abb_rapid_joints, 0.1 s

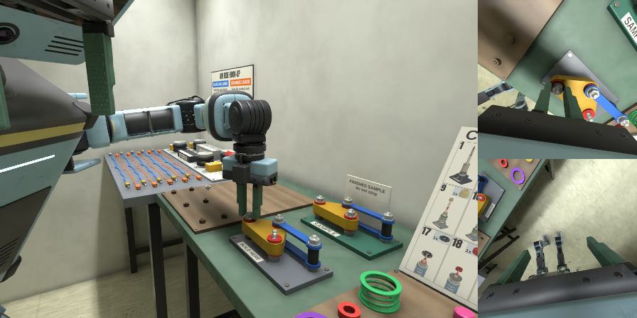R joints 161 39 -83 106 -52 109 -104, 398 -169 311, 0 0 -100, 0 -100 0, 110. L joints 130 44 -90 103 95 -93 123, 524 213 66, 0 0 -100, 89 -45 0, 24. Torso joints 288. Base. Camera 558 -380 317, -9 97 -22, 100 9 -1
T_ROB_R: MoveAbsJ [161.1,39.0,-82.8,106.1,-52.4,108.9,-104.4], vmax, fine, tool0;
T_ROB_R: g_MoveTo 110.0;
T_ROB_L: MoveAbsJ [129.9,44.2,-90.1,103.5,94.6,-92.6,122.6], vmax, fine, tool0;
T_ROB_L: g_MoveTo 24.2;
Set_torso [288.1];
Set_base [0.0,0.0,0.0];

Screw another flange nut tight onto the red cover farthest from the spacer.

T_ROB_R: MoveAbsJ [161.5,38.9,-82.7,105.7,-52.2,109.2,-104.4], vmax, fine, tool0;
T_ROB_L: MoveAbsJ [131.0,44.2,-90.9,103.6,95.3,-92.3,127.6], vmax, fine, tool0;
T_ROB_L: g_MoveTo 16.2;
Set_torso [285.2];
Set_base [-0.1,0.1,0.0];
